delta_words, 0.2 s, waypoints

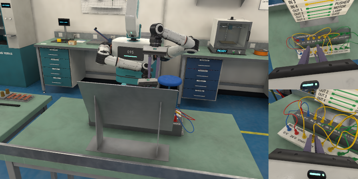R 122 624 1255, 13 66 -74, -98 0 -18, 12. L 116 411 1165, -5 97 -23, -99 -1 17, 30. Base. Camera 725, 1 39 92, 100 -3 0

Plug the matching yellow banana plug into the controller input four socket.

R left 2 down 3 away 1 close 12 B500500500
